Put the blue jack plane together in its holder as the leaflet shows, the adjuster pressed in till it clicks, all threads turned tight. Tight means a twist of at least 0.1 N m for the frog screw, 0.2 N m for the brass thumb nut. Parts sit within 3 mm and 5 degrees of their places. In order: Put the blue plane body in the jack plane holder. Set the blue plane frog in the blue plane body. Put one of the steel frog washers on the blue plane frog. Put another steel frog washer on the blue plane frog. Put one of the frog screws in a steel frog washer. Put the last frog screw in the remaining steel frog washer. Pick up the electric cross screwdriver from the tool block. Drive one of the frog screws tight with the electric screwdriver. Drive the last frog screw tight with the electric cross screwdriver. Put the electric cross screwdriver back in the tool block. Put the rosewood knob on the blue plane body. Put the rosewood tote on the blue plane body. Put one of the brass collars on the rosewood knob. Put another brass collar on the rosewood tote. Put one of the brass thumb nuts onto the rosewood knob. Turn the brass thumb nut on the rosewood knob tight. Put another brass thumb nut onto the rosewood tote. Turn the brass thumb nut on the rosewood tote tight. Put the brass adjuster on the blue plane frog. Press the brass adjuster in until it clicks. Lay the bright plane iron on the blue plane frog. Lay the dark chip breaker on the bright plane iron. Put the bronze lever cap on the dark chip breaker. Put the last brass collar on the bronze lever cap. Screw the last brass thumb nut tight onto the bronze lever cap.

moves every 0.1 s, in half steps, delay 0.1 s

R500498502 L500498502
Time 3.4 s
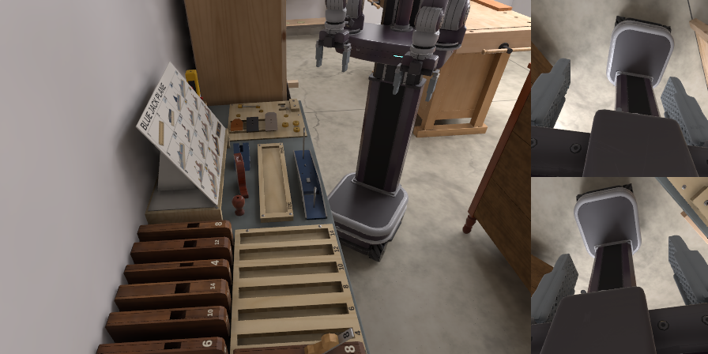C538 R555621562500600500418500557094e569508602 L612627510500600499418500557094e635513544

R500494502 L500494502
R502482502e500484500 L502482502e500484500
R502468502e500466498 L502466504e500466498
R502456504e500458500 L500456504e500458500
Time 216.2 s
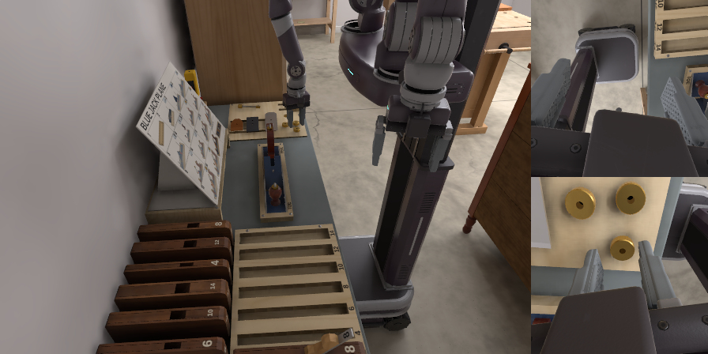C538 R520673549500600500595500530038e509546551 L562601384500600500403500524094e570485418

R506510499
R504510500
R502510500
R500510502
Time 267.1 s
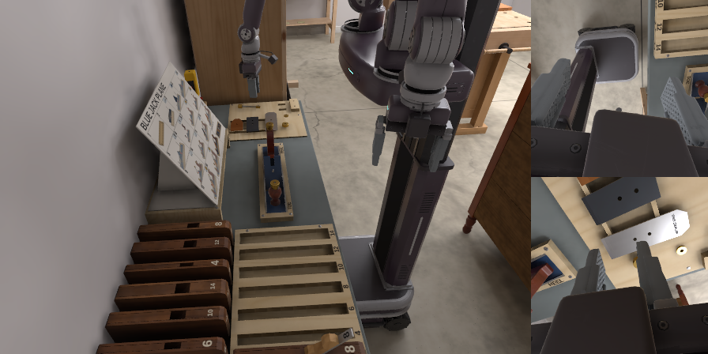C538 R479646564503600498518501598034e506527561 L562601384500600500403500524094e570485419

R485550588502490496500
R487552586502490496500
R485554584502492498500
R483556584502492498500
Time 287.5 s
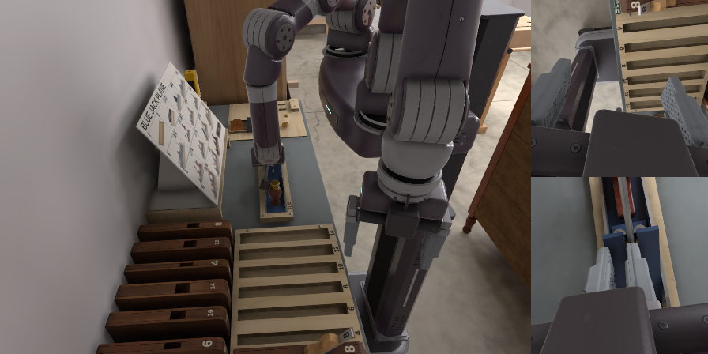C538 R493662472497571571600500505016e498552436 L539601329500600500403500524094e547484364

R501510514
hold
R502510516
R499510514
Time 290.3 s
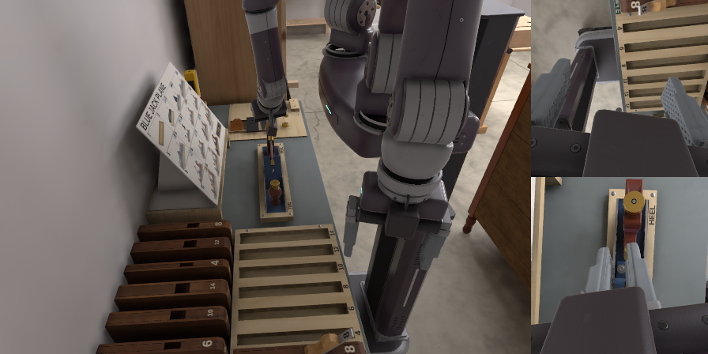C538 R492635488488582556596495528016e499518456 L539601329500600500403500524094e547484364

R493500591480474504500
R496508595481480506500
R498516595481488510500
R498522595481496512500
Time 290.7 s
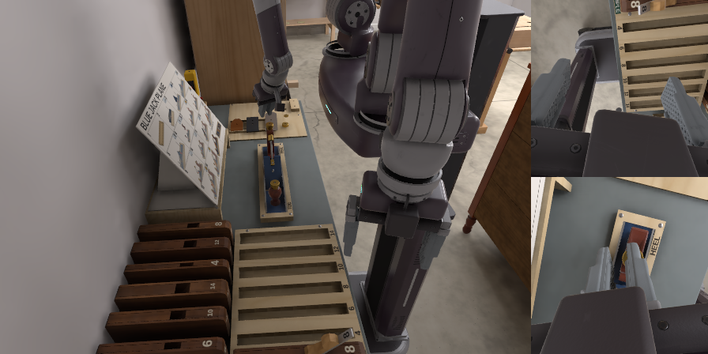C538 R490635507478589539589502546016e502515485 L539601329500600500403499524094e547485364

R500528595481504512500
R501534590479514508500
R503538588478522502500
R505544590479524492500
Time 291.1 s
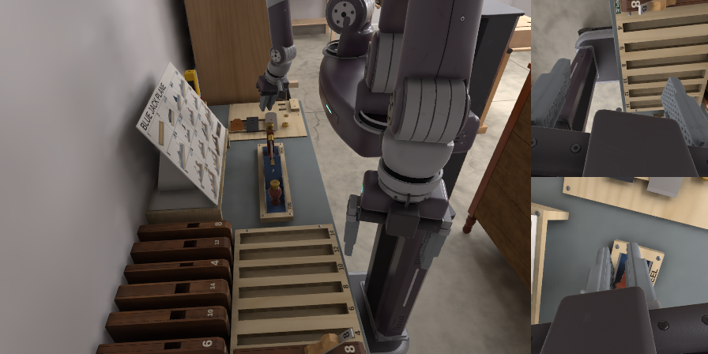C538 R490642528472593525589516543016e511519512 L539601329499600500403499524094e547485364

R507548592482526486500
R507552588484526484500
R506552582484522484500
R506540562489516489500e486540560 Le500500502
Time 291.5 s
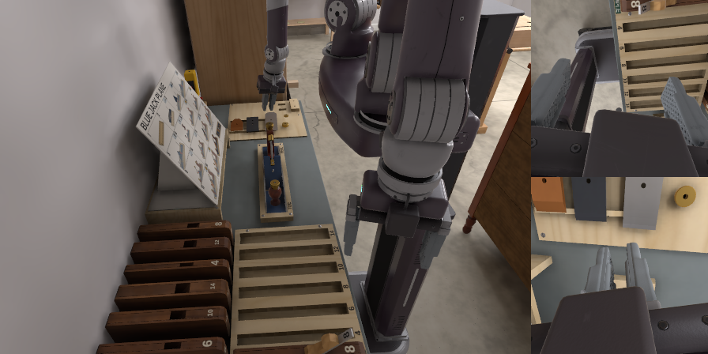C538 R491653548484598515597512523016e512529529 L539601329500600500403499524094e547485364

R505526544493510493500e480524556 Le500500504
R504522536493508495500e479518554 Le500500504
R503520534493508495500e479518554 Le500500504
R503520534493508495500
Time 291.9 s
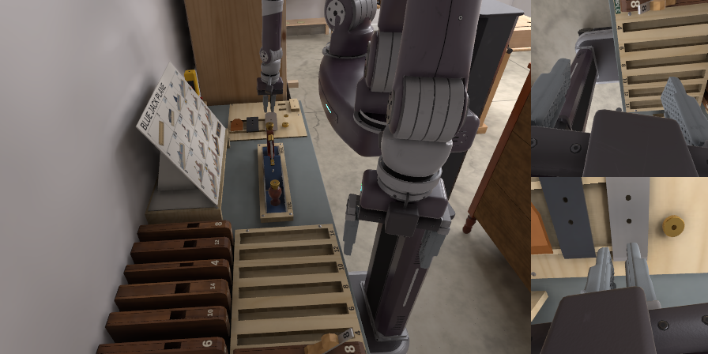C538 R492661559493599508599506512016e506536545 L539601330500600500403500524094e547485364

R501518530496506496500
R502514522498504498500
R506512516498504498500
R504512516496504498500
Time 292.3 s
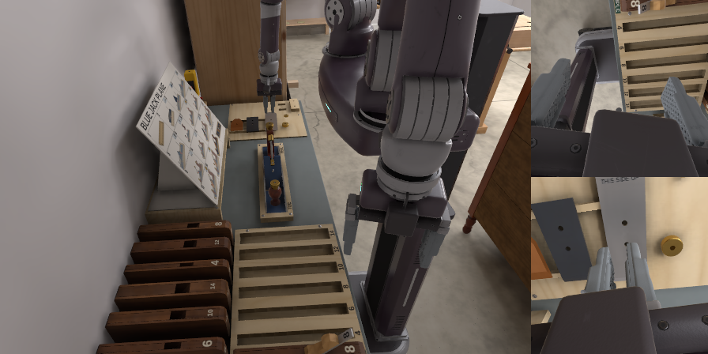C538 R493665565496600505600503508016e507540548 L539601330500600500403500524094e547485364

R502512518496502498500
R502512516498502496500
R502512516498504496500
R502512520498504498500
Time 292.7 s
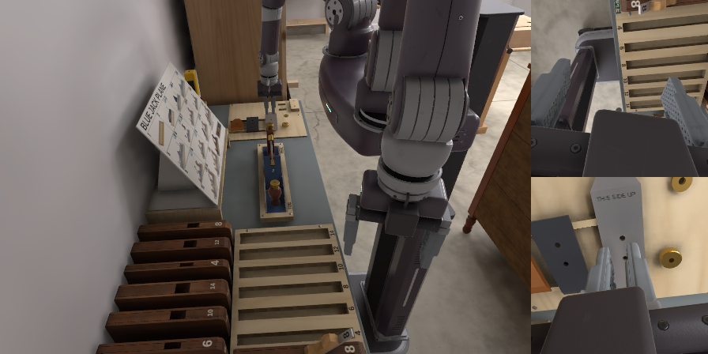C538 R493668569499600502600501505016e508545551 L539601330500600500403500524094e547485364

R503514526498504500500
R502512524498504500500
R501506512
R500500504
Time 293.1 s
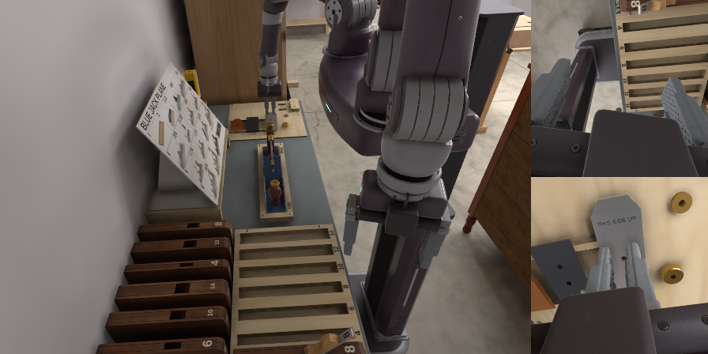C538 R494671574500600499600500503016e509549553 L539601330500600500403500524094e547485364

hold
hold
hold
hold
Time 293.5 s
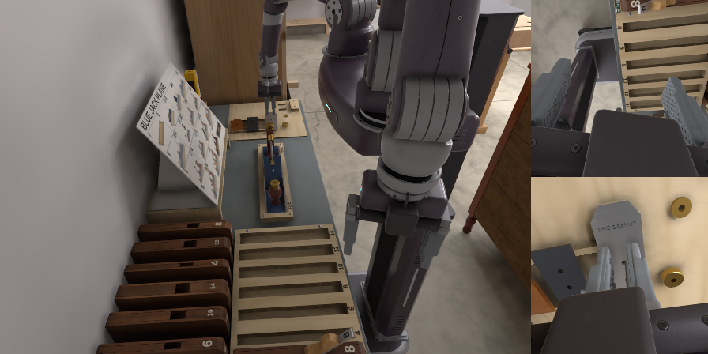C538 R494671574500600500600500502016e509549553 L539601330500600500403500524094e547485364

R500498496
Re485490512
hold
R502498498
hold
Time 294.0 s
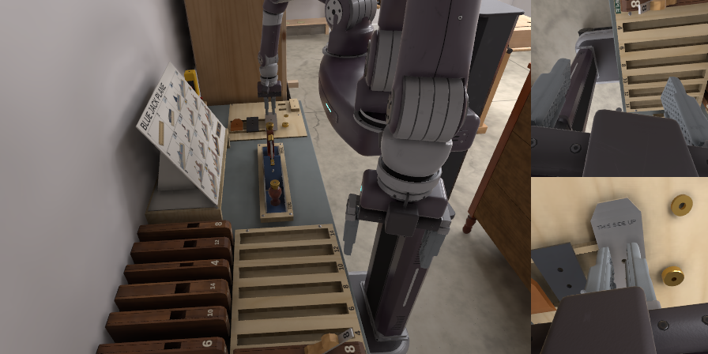C538 R494671574500600500600500502016e509549553 L539601330500600500403500524094e547485364

R500498500500502500539
hold
hold
R502500498
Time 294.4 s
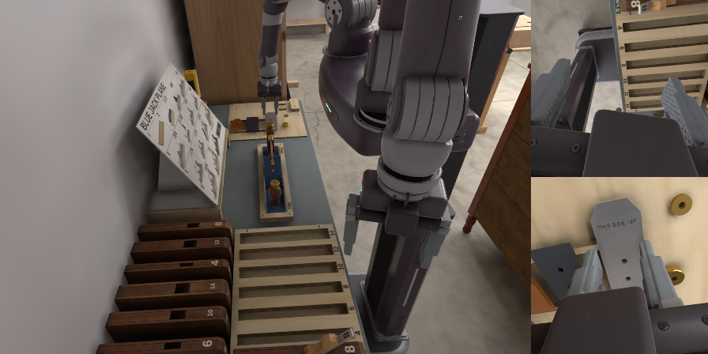C538 R493671574500600500600500501054e509549553 L539601330500600500403500524094e547485364

hold
R502510496
R503520494
R504524496
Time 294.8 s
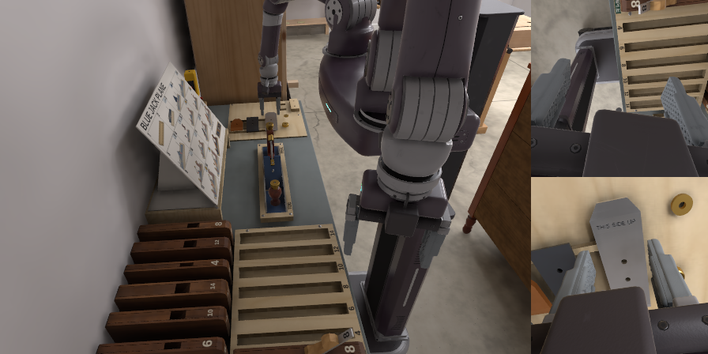C538 R494672574500600500600500502055e509550553 L539601330500600500403500524094e547485364

R502522498
R502512498
hold
hold
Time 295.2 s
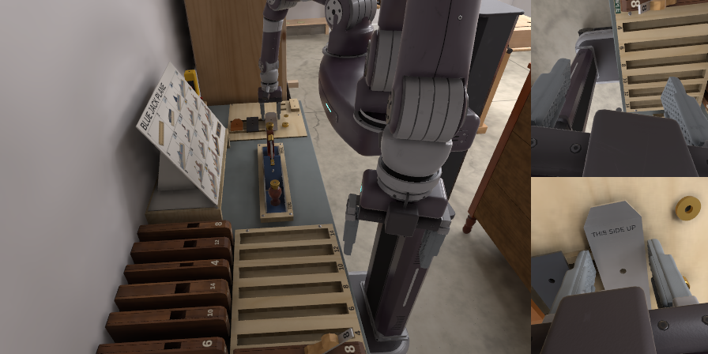C538 R494677573500600500600500502055e509554553 L539601330500600500403500524094e547485364

R502498498500500500460
R502498498500500500460
R500500500500500500460
R500500500500500500490
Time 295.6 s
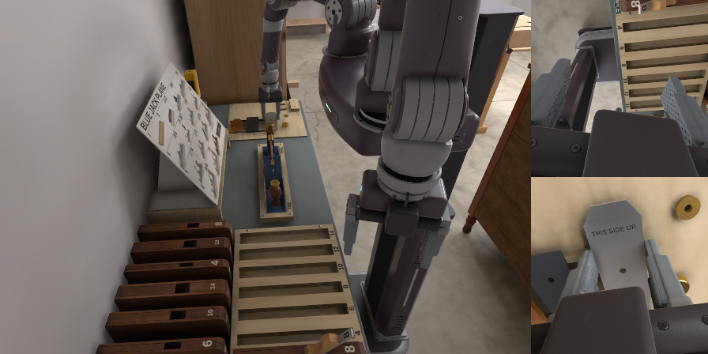C538 R494677573500600500600500502049e509554553 L539601330500600500403500524094e547485364

R502500500500500500490
R502500498500500500490
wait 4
R500500500
hold
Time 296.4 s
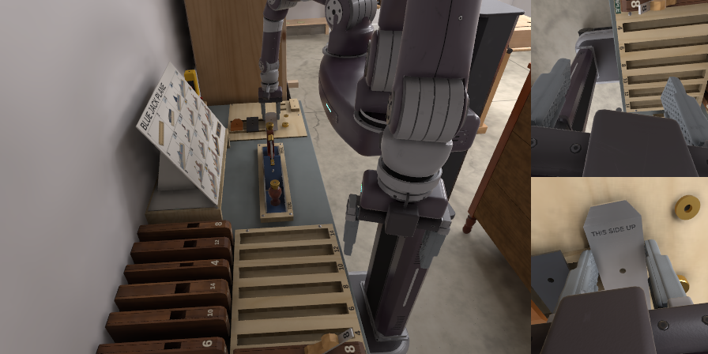C538 R494677573500600500600500502049e509554553 L539601329500600500403500524094e547485364

hold
R500484498
R495470494
R486460481502500500500
R478454464504500502500
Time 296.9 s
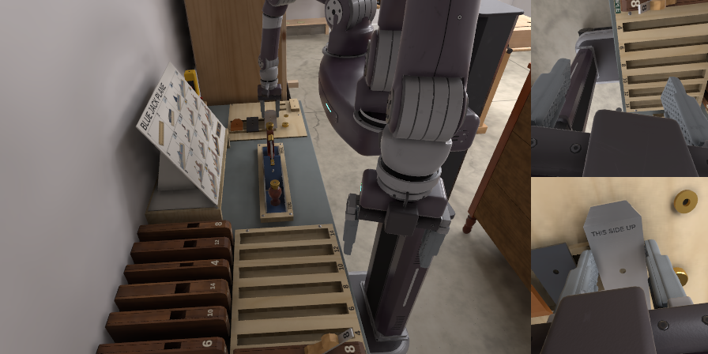C538 R493673572500600500600500502049e509551552 L539601330500600500403500524094e547485364

R470446447507500505500
R463440433509498509500
R462438424509498511500
R465440419507500513500
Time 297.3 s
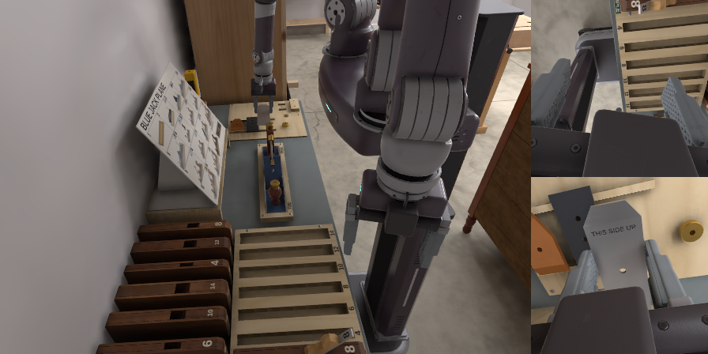C538 R486661560494600507600506503049e503538544 L539601330500600500403500524094e547485364

R467442415507500513500
R468444409506498516500
R476448408508498515500
R480452408509500513500
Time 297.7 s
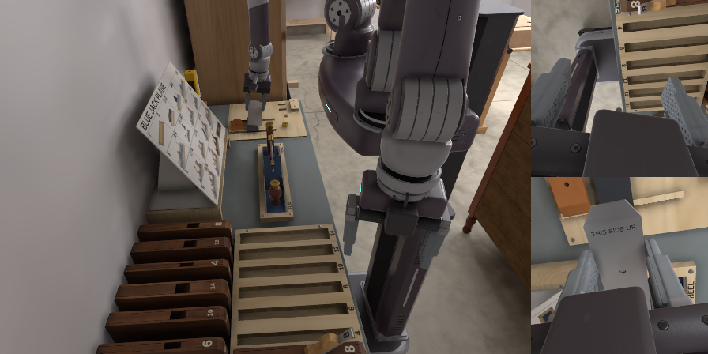C538 R479648540483598513599516504049e498525530 L539601330500600500403500524094e547485364

R488456407517500508500
R494460406524500503500
R505466409528502495500
R511470408529504491500
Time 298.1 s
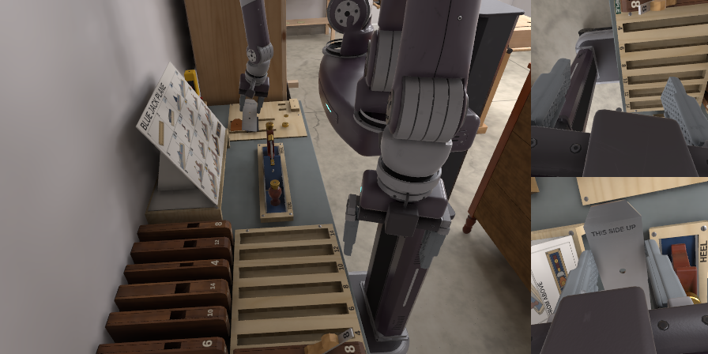C538 R477638517480593531598519506049e490515499 L539601329500600500403500524094e547485364

R518476406531504489500
R525484407531504489500
R529492411531504489500
R533500414533504487500
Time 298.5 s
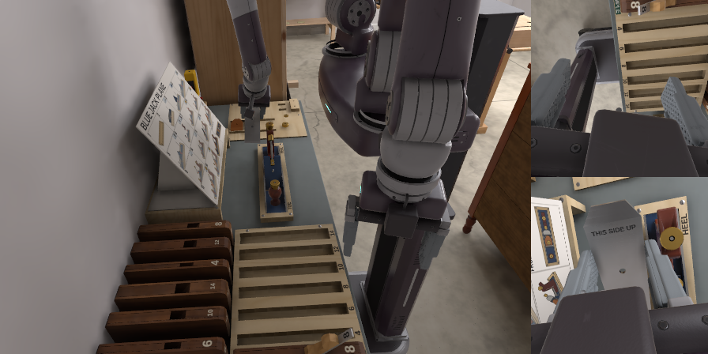C538 R481634498487585551599511507049e487515473 L539601329500600500403500524094e547485364

R538508418531504487500
R540514421525504489500
R543524425516504494500
R541534429508502497500
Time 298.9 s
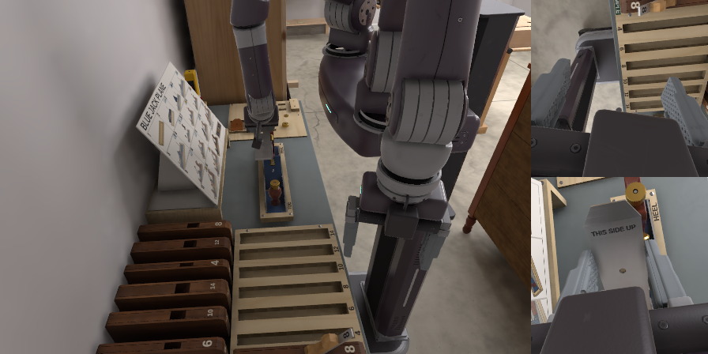C538 R490636479495572569600502505049e493524444 L539601329500600500403500524094e547485364

R533538446
R523538465
R510542483
R502546496
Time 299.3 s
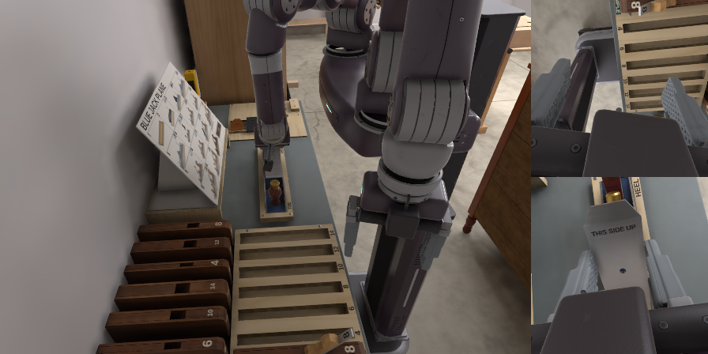C538 R497644469496570571600501505049e500534431 L539601329500600500403500524094e547485365

R500546502
R500540502
R500524502
hold
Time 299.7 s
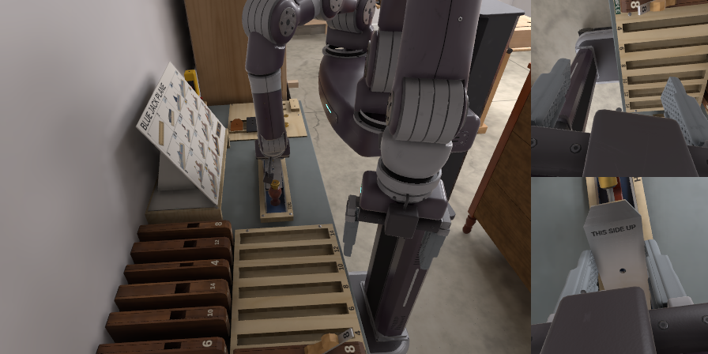C538 R497654469496570571600501504049e499544430 L539601329500600500403500524094e547485364

hold
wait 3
R500498504
hold
hold
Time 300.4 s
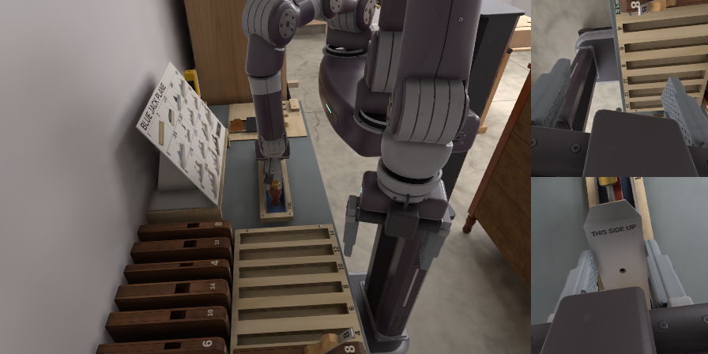C538 R497654469496571571600501504049e499544430 L539601329500600500403500524094e547485364

hold
R502498504
R503500506
R503502508
R501504510498502500500
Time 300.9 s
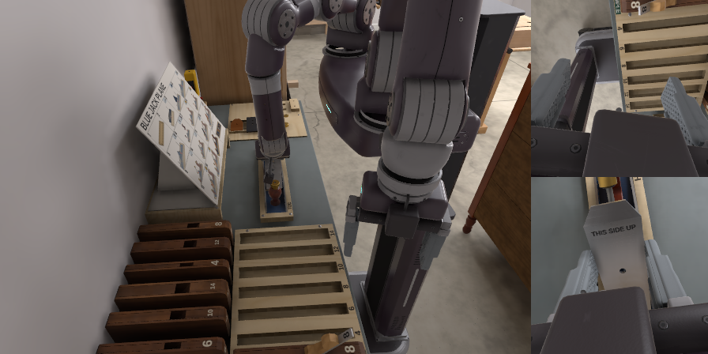C538 R497655469496571571600501505049e499544430 L539601329500600500403500524094e547485364

R501504510
R501506508500500500500
R501506510
R501506510
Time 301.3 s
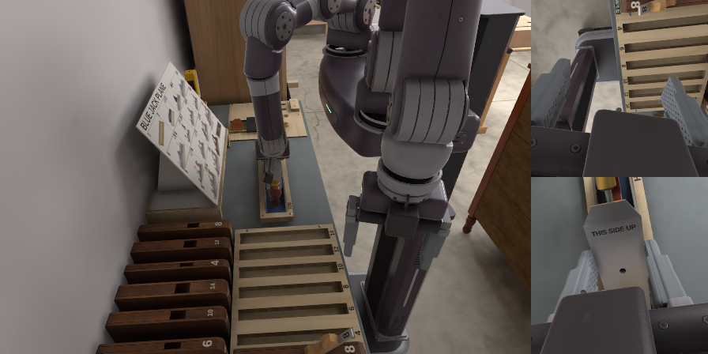C538 R497656471497571570600501504049e498545431 L539601329500600500403500524094e547485364

R501506510
R501504510
R501504508
R501506510
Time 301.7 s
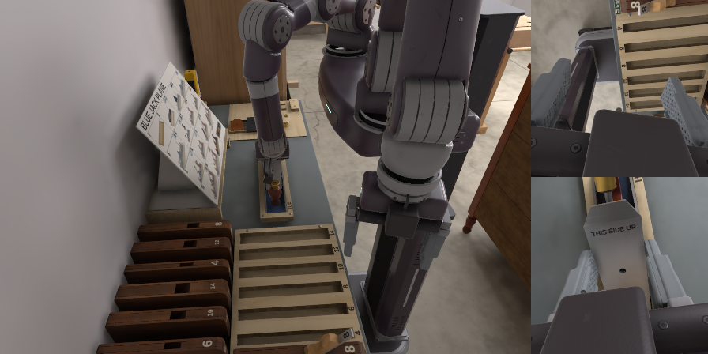C538 R497658473497571570600501504049e497547432 L539601329500600500403500524094e547485364

R501506510
R501504508
R501504508
R501506510
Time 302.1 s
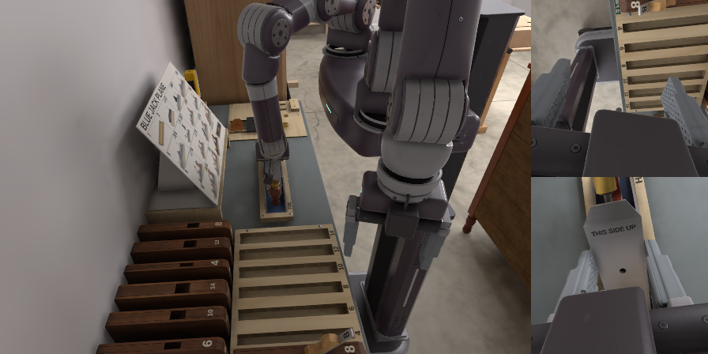C538 R496659474497571570600501504049e496549433 L539601329500600500403500524094e547485364

R503506510
R501506510
R501504508
R502498502500500500500
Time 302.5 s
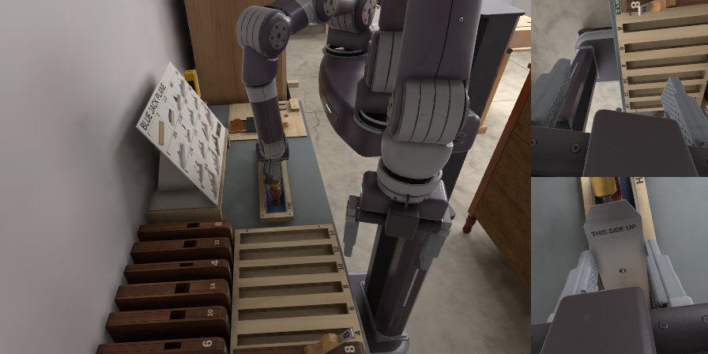C538 R496661476496571570600501504049e496550433 L539601329500600500403500524094e547485364

hold
hold
hold
hold
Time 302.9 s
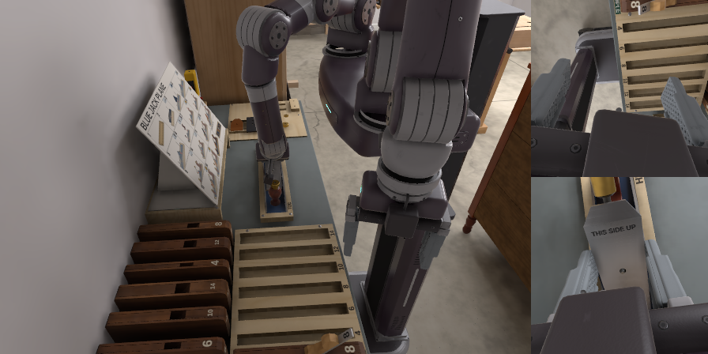C538 R496661476497571570600501504049e496550433 L539601329500600500403500524094e547485365

hold
R500498502500500500510
R500498502500500500508
hold
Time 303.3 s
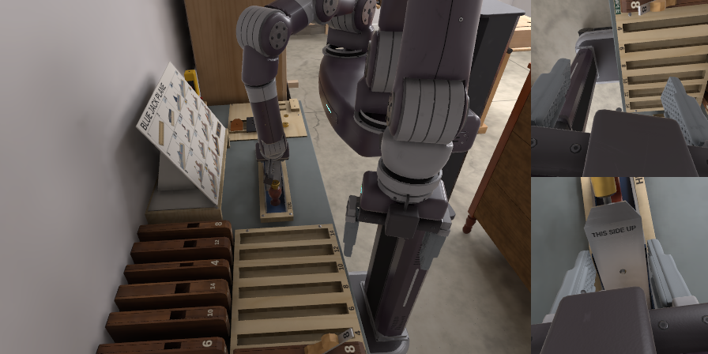C538 R496660476497571570600501504057e496550433 L539601329500600500403500524094e547485364

R502500502
R502498500
R503486490
R502474478
R502470478
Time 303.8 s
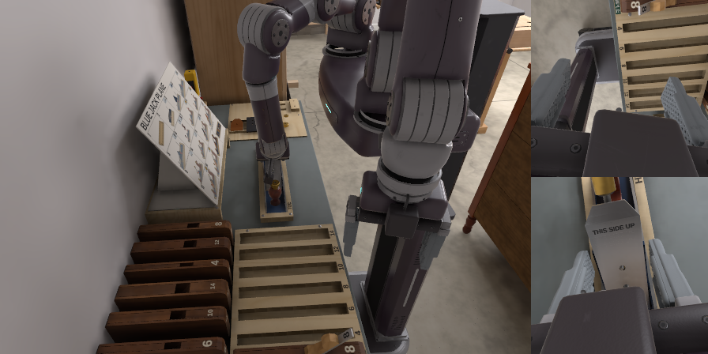C538 R497658473497571570600501504057e497547432 L539601329500600500403500524094e547485364

R501468486
R499462506
R495452527
R491446549496500500500
